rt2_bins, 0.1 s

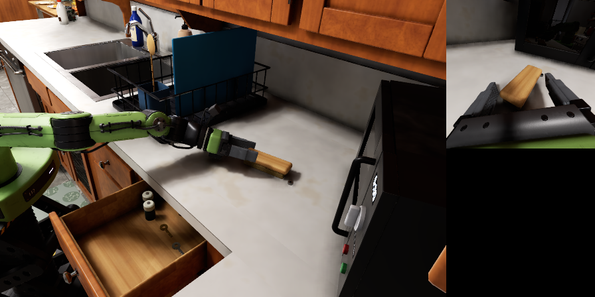R 770 59 956, 98 -7 -21, 0 -95 31, 94. Camera 714 -672 1438, -3 84 -55, 100 6 3

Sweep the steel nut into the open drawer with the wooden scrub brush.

0 122 123 128 128 128 124 0
